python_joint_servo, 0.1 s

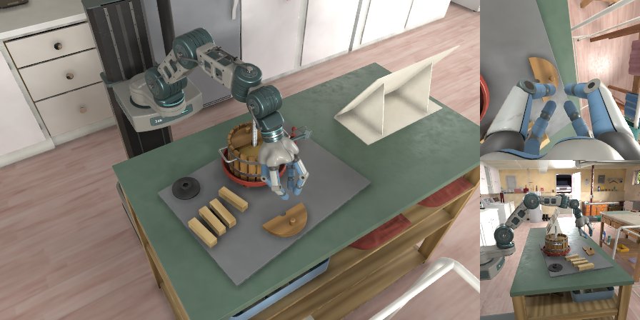R joints -10 -3 36 67 6 49 62, 803 133 1018, 45 3 -89, 52 -82 24, 28, tips 0 -24 157, 24 0 157, 0 24 157, -24 0 158. Torso joints 582. Base. Camera 1322 -326 1832, -60 36 -71, 52 86 -1
arm.servo_j([-0.172, -0.048, 0.635, 1.173, 0.101, 0.862, 1.080])
arm.gripper.move(0.028)
arm.move_thumb(0.000, -0.024, 0.157)
arm.move_index(0.024, 0.000, 0.157)
arm.move_middle(0.000, 0.024, 0.157)
arm.move_ring(-0.024, 0.000, 0.158)
torso.move(0.582)
base.move(0.000, 0.000, 0.000)

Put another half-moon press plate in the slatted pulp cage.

arm.servo_j([-0.171, -0.048, 0.801, 0.998, 0.101, 0.905, 0.941])
